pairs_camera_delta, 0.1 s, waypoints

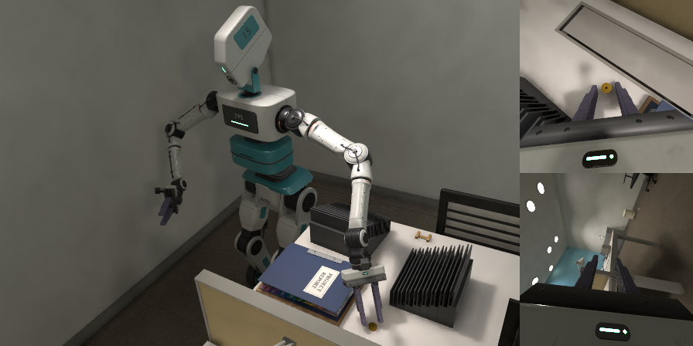R -416 194 1853, -11 51 -85, 4 86 51, 40. L 352 463 1363, 18 98 -4, -98 17 -9, 42. Base. Camera 1891, -11 -86 -50

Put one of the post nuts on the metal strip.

R: position x=+0 y=+0 z=+0 rotation rx=+0.0 ry=+0.2 rz=-0.2 | L: position x=+2 y=+12 z=-1 rotation rx=+0.4 ry=+0.4 rz=+0.2 grip=-37 | base forward=+0 left=+0 turn_left=+0.0
